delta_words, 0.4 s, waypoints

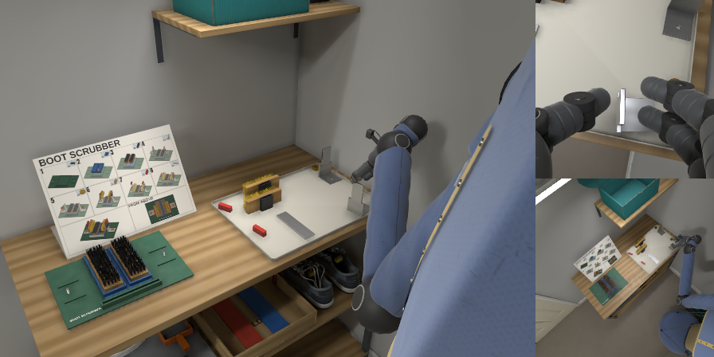R 301 749 1268, -38 82 43, 71 -5 70, 27, tips 0 -25 177, 15 24 178, -15 24 178. Base. Camera 901, 0 52 86, 100 -1 0

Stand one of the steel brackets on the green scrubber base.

R right 1 down 19 near 1 tipaway 0 close 9t500505500i500495500m500495500 B500500500
